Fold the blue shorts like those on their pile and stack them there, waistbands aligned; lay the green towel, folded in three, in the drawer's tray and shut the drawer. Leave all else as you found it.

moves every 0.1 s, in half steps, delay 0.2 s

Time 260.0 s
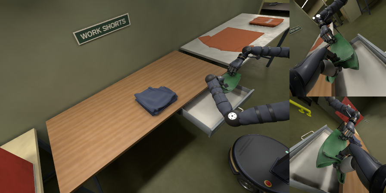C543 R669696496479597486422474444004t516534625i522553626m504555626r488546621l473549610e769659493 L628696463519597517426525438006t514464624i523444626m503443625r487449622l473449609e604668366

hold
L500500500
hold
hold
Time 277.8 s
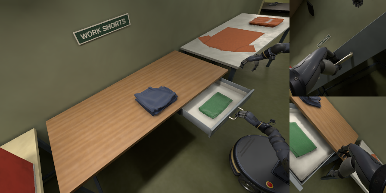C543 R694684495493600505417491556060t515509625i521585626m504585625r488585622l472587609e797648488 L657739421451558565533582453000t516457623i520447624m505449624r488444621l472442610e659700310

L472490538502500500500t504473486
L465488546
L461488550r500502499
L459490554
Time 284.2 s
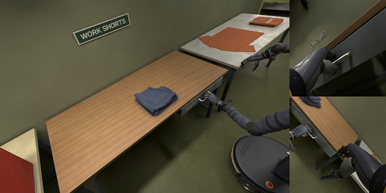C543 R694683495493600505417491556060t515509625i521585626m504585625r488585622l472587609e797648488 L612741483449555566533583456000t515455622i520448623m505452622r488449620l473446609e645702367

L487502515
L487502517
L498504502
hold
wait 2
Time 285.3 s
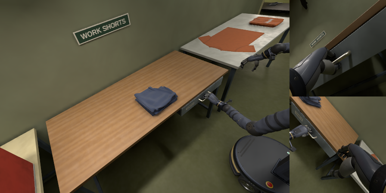C543 R694683495493600505417491556060t515509625i521585626m504585625r488585622l472587609e797648488 L612742483449555566534583456000t515454622i520447624m505451622r488449620l473446609e645703367

L502492496t500527502i501479502m499478503r500480501l499480500
L502492496t499528503i501480502
L500490500t499517501i500483501m500483502r500490500l501491500
L498492502i500486501m501483501r500496500l501496500
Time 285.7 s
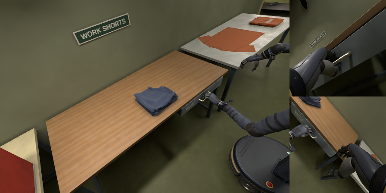C543 R694684495493600505417491556060t515509625i521585626m504585625r488585622l472587609e797648488 L613741482449556566534583456010t515465623i521438624m504441623r487434622l471432610e645703365

L498492502i500487501m501484501
Li500488501m501486501
L496492504t501499501
L496492504
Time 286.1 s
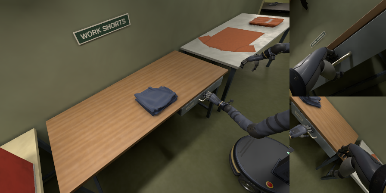C543 R694683495493600505417491556060t515509625i521585626m504585625r488585622l472587609e797648488 L614741480449556566534583456038t514481624i521429625m504428624r488425622l472423609e646704364

L496492504m499493502
hold
Lm499495502
Li500494501m499496502
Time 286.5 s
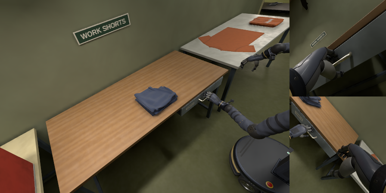C543 R694684495493600505417491556060t515509625i521585626m504585625r488585622l472587609e797648488 L614740480449556566533583456042t515481625i521424625m505422624r488425622l473423609e646704363

Li500495501
L496494502t500506500i500489501m499491502r500495500l500495500
L502486494t500510500i500483500m499485501r500490500l500493500
L511478483i500482499m500484500
L518472473i501485499m500488499l500496500
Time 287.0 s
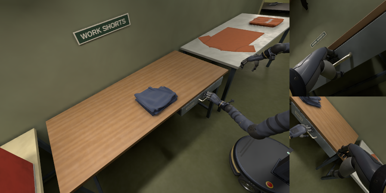C543 R694684495493600505417491556060t515509625i521585626m504585625r488585622l472587609e797648488 L615740479449556566533583456048t515484625i521422626m504420626r488422622l473420609e646704362

L526470468i501497499m500500499r500499500l500497500
L528466462498500498500i500507500m500507499
L530464460496500498500i500509501m500508500
L533462458494500496500i500507501
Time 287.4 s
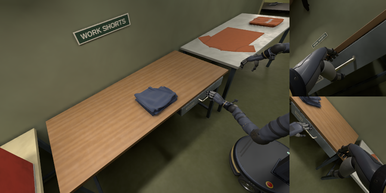C543 R693684495493600505417491556060t515509625i521585626m504585625r488585622l472587609e797648488 L619734474449556566534583456067t515490625i521407625m503409625r488415622l473414609e647705355

L531460458494500494500
L531460458494500494500
L529462458494500496500
L526464460492498496500
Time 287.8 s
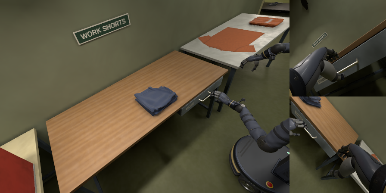C543 R694684495493600505417491556060t515509625i521585626m504585625r488585622l472587609e797648488 L625727466451560564536580453060t515491625i521415626m504415625r488415622l473413609e650707343

L522466463492498496500
L520470467494500496500
L516474473496500496500e493494478
L509484485
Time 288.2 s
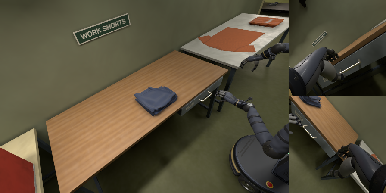C543 R694684495493600505417491556060t515509625i521585626m504585625r488585622l472587609e797648488 L631718456453565560540576448060t515491625i521416626m504415625r488415622l473413609e653707335

hold
hold
hold
hold
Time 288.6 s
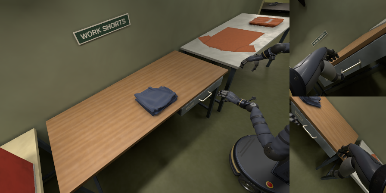C543 R694684495493600505417491556060t515509625i521585626m504585625r488585622l472587609e797648488 L633716453454567559541575447060t515491625i521416626m504415625r488415622l473413609e652706331

hold
hold
hold
hold
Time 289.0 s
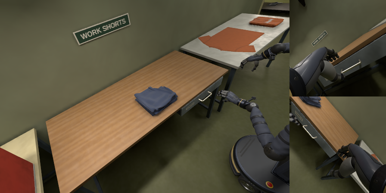C543 R694684495493600505417491556060t515509625i521585626m504585625r488585622l472587609e797648488 L633716453454567559541575447060t515491625i521416626m504415625r488415622l473413609e652706331

hold
hold
hold
hold
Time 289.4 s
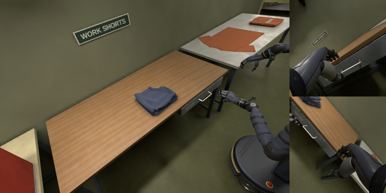C543 R694684495493600505417491556060t515509625i521585626m504585625r488585622l472587609e797648488 L633716453454567559541575447060t515491625i521416626m504415625r488415622l473413609e652706331

done
